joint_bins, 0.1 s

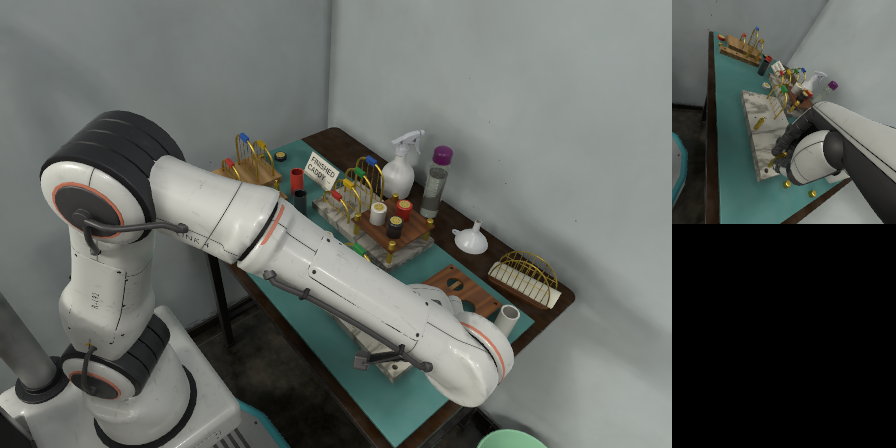R joints 53 11 111 18 89 -145, 436 -240 113, 6 10 -99, 67 73 11, 0, tips 21 54 177, 35 76 179, 8 76 178, -14 61 80, -31 59 72. Torso joints 362. Base. Camera 44 -465 808, 51 52 -69, 75 -66 5

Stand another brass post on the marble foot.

128 129 129 129 126 127 0 128 128 128 128 128 128 128 128 128 128 128 128 128 128 128 128 128 128 128
